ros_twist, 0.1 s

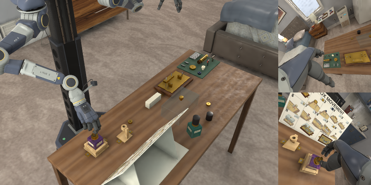R 523 -220 142, 6 0 -100, 100 0 6, 20, tips 15 29 124, 24 64 125, 6 64 125, -10 41 64, -21 39 58. L 262 499 425, 0 0 -100, -82 -57 0, 96, tips 15 12 123, 21 -106 124, 4 -106 125, -13 -107 122, -28 -104 102. Base. Camera 1295 -602 1091, -57 49 -66, 65 76 0

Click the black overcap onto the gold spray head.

right_twist: {linear: {x: -0.004, y: 0.000, z: 0.055}, angular: {x: 0.00, y: 0.00, z: 0.00}}
right_gripper: {position: 0.020}
right_thumb: {thumb_x: 0.000, thumb_y: 0.000, thumb_z: 0.000}
right_index: {index_x: 0.000, index_y: 0.000, index_z: 0.000}
right_middle: {middle_x: 0.000, middle_y: 0.000, middle_z: 0.000}
right_ring: {ring_x: 0.000, ring_y: 0.000, ring_z: 0.000}
right_little: {little_x: -0.004, little_y: 0.001, little_z: 0.012}
left_twist: {linear: {x: 0.000, y: 0.000, z: 0.000}, angular: {x: 0.00, y: 0.00, z: 0.00}}
left_gripper: {position: 0.096}
left_thumb: {thumb_x: 0.000, thumb_y: 0.000, thumb_z: 0.000}
left_index: {index_x: 0.000, index_y: 0.000, index_z: 0.000}
left_middle: {middle_x: 0.000, middle_y: 0.000, middle_z: 0.000}
left_ring: {ring_x: 0.000, ring_y: 0.000, ring_z: 0.000}
left_little: {little_x: 0.000, little_y: 0.000, little_z: 0.000}
cmd_vel: {linear: {x: 0.000, y: 0.000}, angular: {z: 0.00}}
